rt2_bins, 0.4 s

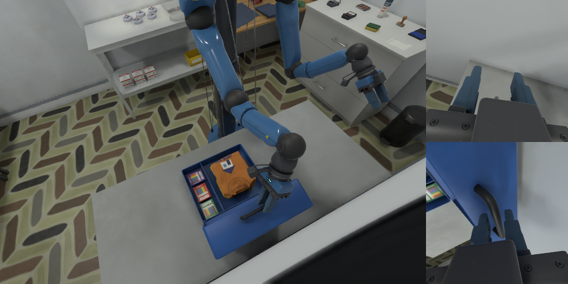R 760 -347 1173, 29 -45 -84, 94 -4 34, 23. L 651 299 1198, 82 8 -57, 10 -100 0, 46. Base. Camera 862 -534 1823, -52 20 -83, 46 88 -8

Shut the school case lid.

0 130 125 121 128 130 128 191 128 128 128 128 128 128 131 128 128 128
